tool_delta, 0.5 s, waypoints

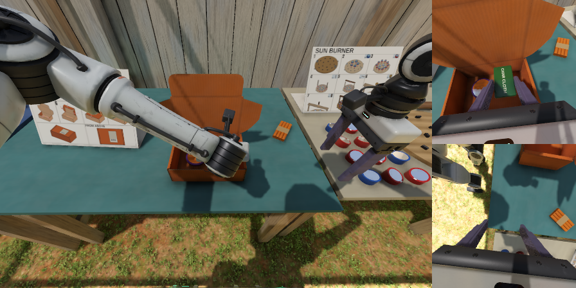R 321 347 252, 0 100 0, 0 0 100, 90. L 15 416 355, 0 72 69, 100 0 1, 57. Base. Head 0 48. Camera 509, 0 74 67, 100 0 0

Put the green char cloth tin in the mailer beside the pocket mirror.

R500500500500500501500 L456500545500500500491 B501500500 E499499
